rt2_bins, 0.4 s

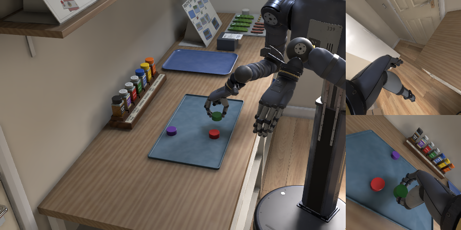R 313 -333 930, 0 0 -100, 50 -87 0, 36, tips 15 23 124, 24 74 125, 5 74 125, -10 43 56, -22 42 51. L 565 84 1205, 0 0 -100, -100 0 0, 96, tips 15 12 123, 21 -106 124, 4 -106 125, -13 -107 122, -28 -104 102. Base. Camera 1422 618 1882, -56 -63 -54, -71 70 -7

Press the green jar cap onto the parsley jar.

0 137 81 141 128 128 112 198 128 128 128 128 128 128 128 128 128 128 128 128 128 128 128 128 128 128 128 128 128 0 128 128 128 128 128 128 128 128 128 128 128 128 128 128 128 128 128 128
